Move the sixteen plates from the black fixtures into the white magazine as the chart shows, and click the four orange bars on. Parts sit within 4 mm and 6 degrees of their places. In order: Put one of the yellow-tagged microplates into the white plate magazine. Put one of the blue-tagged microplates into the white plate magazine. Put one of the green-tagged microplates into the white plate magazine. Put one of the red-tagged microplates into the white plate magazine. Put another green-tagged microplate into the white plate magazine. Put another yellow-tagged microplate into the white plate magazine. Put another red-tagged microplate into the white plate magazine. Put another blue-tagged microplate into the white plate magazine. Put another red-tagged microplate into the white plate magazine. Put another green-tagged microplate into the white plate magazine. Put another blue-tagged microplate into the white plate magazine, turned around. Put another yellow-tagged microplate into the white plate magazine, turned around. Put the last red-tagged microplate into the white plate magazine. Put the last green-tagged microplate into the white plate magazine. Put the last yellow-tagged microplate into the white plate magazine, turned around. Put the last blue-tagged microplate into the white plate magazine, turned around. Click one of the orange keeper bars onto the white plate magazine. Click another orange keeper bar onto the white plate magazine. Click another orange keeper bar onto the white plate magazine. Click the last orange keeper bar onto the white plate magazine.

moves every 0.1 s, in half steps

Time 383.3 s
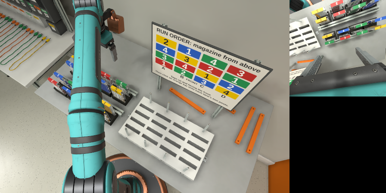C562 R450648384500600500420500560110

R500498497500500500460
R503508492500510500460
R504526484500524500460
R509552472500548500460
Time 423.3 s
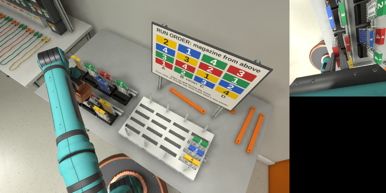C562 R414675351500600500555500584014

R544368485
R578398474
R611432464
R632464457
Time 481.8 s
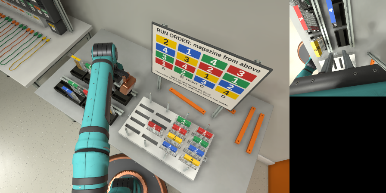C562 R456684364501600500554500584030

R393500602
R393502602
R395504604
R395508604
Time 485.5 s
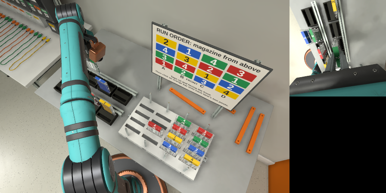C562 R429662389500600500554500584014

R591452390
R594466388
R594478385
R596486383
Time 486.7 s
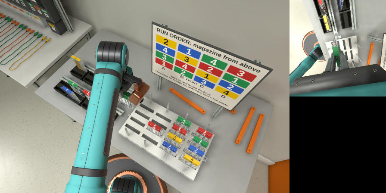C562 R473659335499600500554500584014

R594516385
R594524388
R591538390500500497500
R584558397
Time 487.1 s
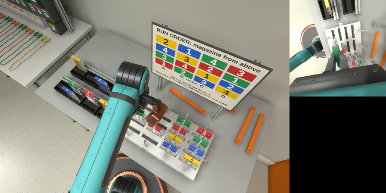C562 R488663318499600501554500584014

R576582409
R560600427
R543612447
R527606468
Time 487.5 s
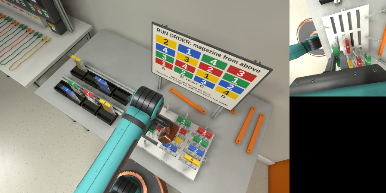C562 R497679306499600501554500584014

R514588483
R507560493
R503532497
hold
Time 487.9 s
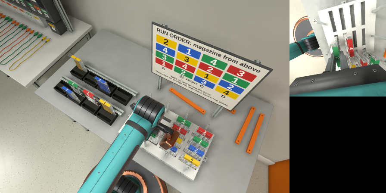C562 R498688305500600500554500584014

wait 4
R500500500
R499500501
hold
R499500501
hold
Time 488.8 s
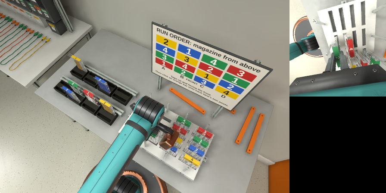C562 R498689305500600500554500584014

hold
R499510501
R499522501
R499538501
R500546500
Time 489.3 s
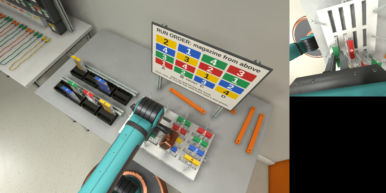C562 R498692305500600500554500584014

R499542499
R499532499
R499518499
hold
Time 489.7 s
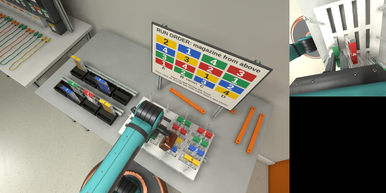C562 R498698305500600500554500584014

hold
hold
R500502500500500500516
hold
hold
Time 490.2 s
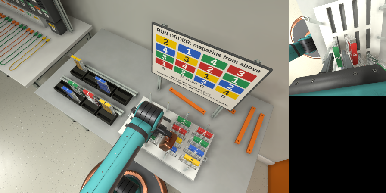C562 R498698305500600500554500584030

R500498500
R500486500
R500468500
R487450507
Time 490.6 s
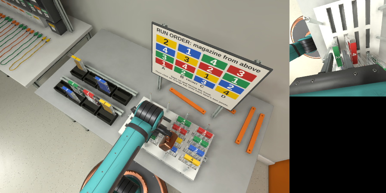C562 R498697305500600500554500584030

R466438517
R440440531
R418452545
R403466553
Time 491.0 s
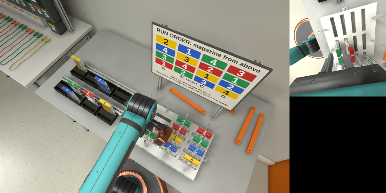C562 R491688309501600500554499584030

R394478560
R386484561
R382490563
R378494564
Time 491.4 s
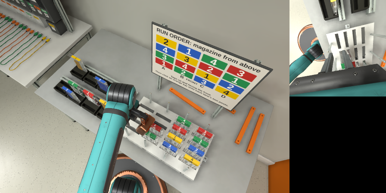C562 R474685319501600500554499584030

R374494568
R371496571
R367496573
R365496574
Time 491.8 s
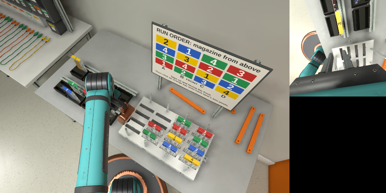C562 R455684330501600500554499584030

R364496573
R365496571
R365498571
R367500573
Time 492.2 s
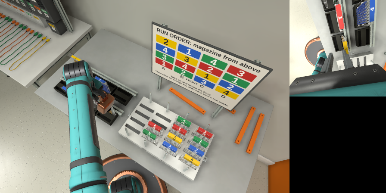C562 R434684342501600500554499584030

R367504573
R367508573
R367512570
R368518571
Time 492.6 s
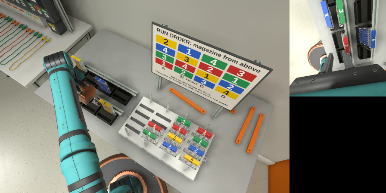C562 R416684352501600500554499584030

R371526568
R384540561
R406558550
R438566534
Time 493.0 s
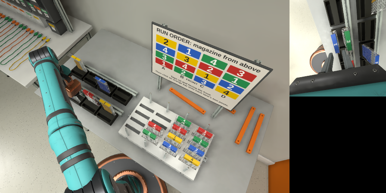C562 R395690364501600500554500584030

R466562517
R486544506
R494526500
R499510499
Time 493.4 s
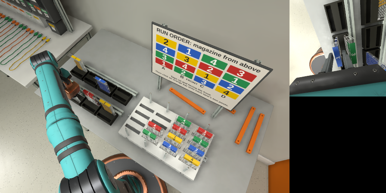C562 R391698366500600500554500584030

hold
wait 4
R501496496
hold
hold
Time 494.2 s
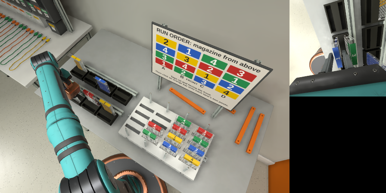C562 R391699366500600500554500584030

R501496496500500500471
hold
hold
hold
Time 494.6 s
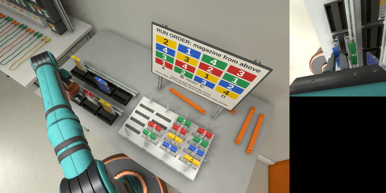C562 R391699366500600500554500584014

R500486497
R500464497
R501430496
R504394496501498501500
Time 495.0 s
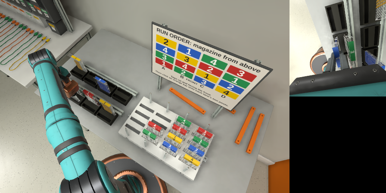C562 R391695366500600500554500584014

R513370490501494501500
R526360486500486500500
R545366475500474500500
R570382465500460500500
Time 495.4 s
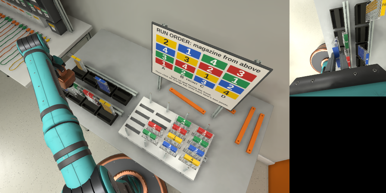C562 R395672364500600500547500589014

R594406453500442500500
R614434447500426500500
R625460444501414499500
R629482446501406499500
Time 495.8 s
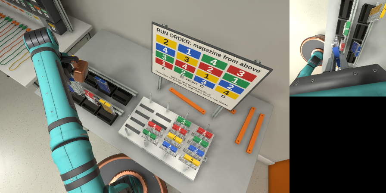C562 R412662356499600500509500600014

R630494447501400499500
R628502450500398497500
R625504456500396497500
R622506458500398497500
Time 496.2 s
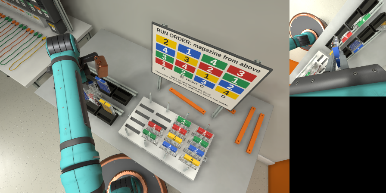C562 R432662349499600500454500589014

R620506463501398499500
R619506464501400499500
R616506467501400499500
R616508470501402499500
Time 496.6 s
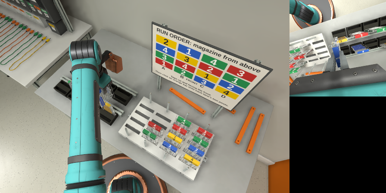C562 R451663343499600500415499552014

R616510473501402499500
R618510474501402499500
R620512474500404497500
R622514475500406497500
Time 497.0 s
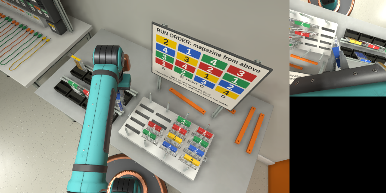C562 R467665340499600500400499508014

R625518478500408497500
R626520480500408497500
R630526481500412497500
R633532484500414497500
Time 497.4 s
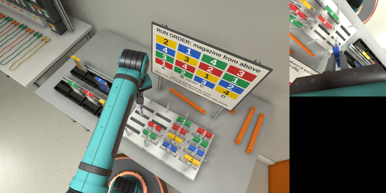C562 R489668336499600500411499454014

R634540485500420500500
R633552487499426499500
R623566488499436499500
R605582489500450497500
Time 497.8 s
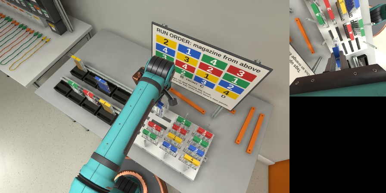C562 R509677334499600500436499423014

R576584492500466497500
R547576496500480497500
R523554497
R507530499
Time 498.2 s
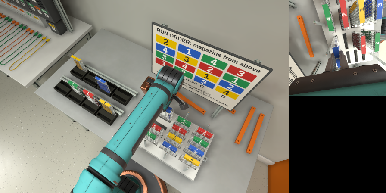C562 R517688334500600499446500416014

R501512499
hold
hold
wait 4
R497498500
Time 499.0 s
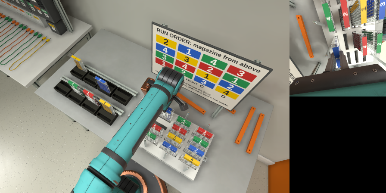C562 R517689334500600500446500416014

hold
hold
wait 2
R500502500
R499506501
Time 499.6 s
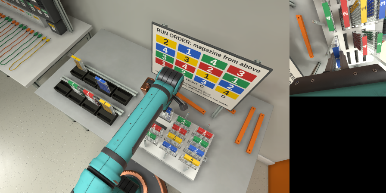C562 R517689334500600500446500416014

R499514501
R497520500
R499530499
R499538499
